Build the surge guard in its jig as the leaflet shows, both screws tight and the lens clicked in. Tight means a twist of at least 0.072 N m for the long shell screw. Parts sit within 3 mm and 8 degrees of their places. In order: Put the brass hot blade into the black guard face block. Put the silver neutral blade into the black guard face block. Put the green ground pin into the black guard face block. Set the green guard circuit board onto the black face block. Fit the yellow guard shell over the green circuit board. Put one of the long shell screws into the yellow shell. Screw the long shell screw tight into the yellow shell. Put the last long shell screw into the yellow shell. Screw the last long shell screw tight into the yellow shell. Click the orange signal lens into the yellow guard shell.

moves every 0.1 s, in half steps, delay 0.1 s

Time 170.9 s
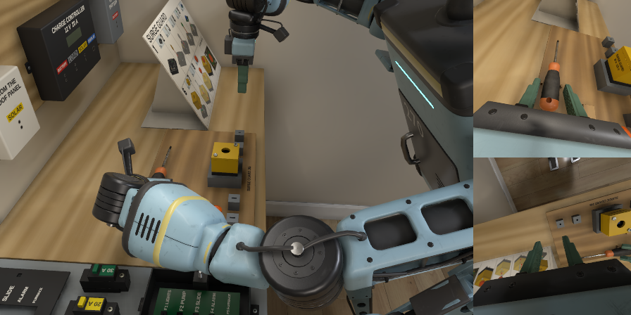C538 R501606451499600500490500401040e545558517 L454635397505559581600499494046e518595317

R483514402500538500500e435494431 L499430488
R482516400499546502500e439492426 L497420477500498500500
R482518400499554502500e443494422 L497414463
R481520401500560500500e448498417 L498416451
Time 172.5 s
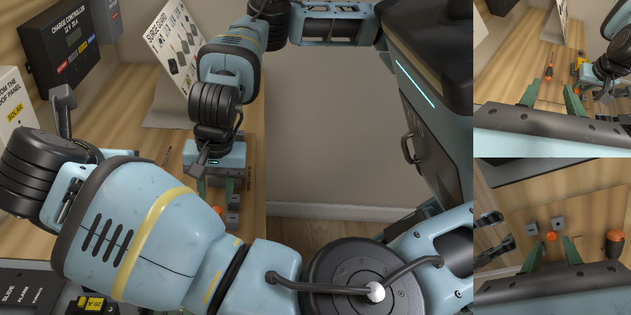C538 R488631379499600501400499506040e514566451 L452591360504559581600499495046e521574291

R500508500
hold
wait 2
R500502500
hold
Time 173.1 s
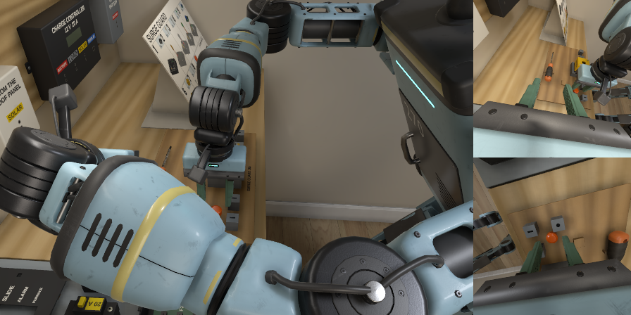C538 R488632379499600500400499505040e514567451 L452591360504559581600499495046e521574291

R500500500
hold
hold
R500516500
R500530500501500498500
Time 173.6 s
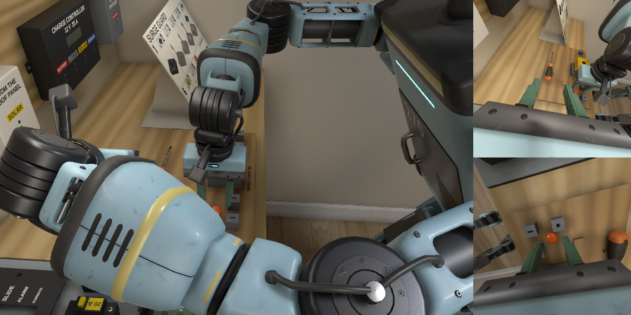C538 R488633379499600500400499505040e514567451 L452591360504559581600499495046e521574291

R500532500
R500526500
R502516501
hold
